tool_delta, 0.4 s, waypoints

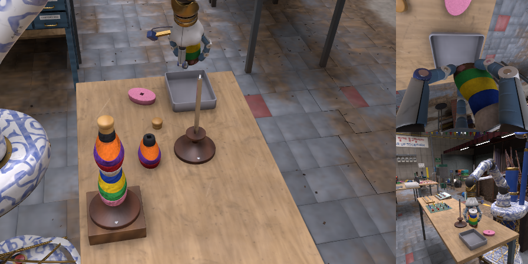R 8 668 1046, 6 96 28, 24 -29 93, 47, tips 0 -21 145, 32 16 146, -34 17 146. Base. Camera 1610, 4 67 74, 100 -6 0

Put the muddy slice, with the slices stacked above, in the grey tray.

R498499573500497510486t500507497i485495496m514494496 B501501500
